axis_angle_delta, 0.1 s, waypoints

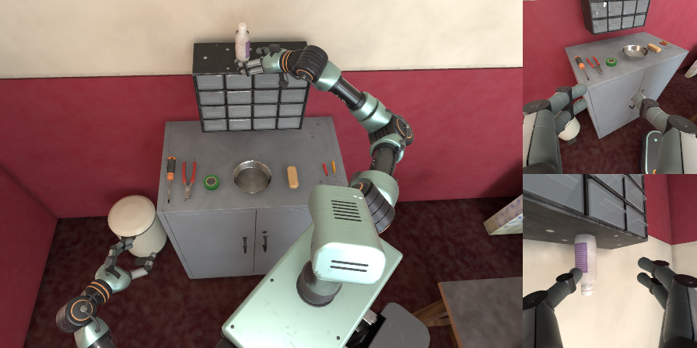R 609 -451 479, 91 -1 -42, 1 100 0, 75, tips 0 -47 145, 12 45 146, -12 46 147. L 508 138 199, 27 -86 -43, -96 -28 -5, 62, tips 0 40 146, 12 -38 146, -12 -39 146. Camera 35 195 1167, 33 -43 -84, -76 -65 3

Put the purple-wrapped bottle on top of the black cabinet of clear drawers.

right position: -1.3 2.3 0.4; rotation: 0.55 0.52 0.65 0.3; gripper: 7.6; thumb: 0.0 0.0 0.0; index: 0.0 0.1 0.0; middle: 0.0 0.0 0.0
left position: 0.0 -0.1 0.0; rotation: 0.37 0.03 -0.93 0.5; gripper: 6.2; thumb: 0.0 0.0 0.0; index: 0.0 0.0 0.0; middle: 0.0 0.0 0.0
